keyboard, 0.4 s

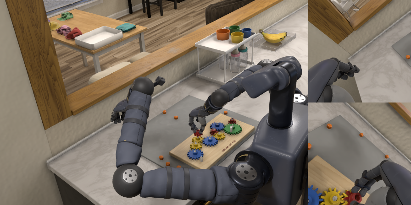R 99 1000 1377, 0 100 1, -75 -1 66, 12, tips 15 33 124, 24 59 125, 7 61 125, -10 42 56, -22 42 51. L -159 789 1159, 0 100 0, 72 0 -69, 96, tips 15 12 123, 21 -106 124, 4 -106 125, -13 -107 122, -28 -104 102. Base. Camera 1109, -5 52 85, 100 10 0

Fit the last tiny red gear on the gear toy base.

R> a1 f1 s76 q5 x12
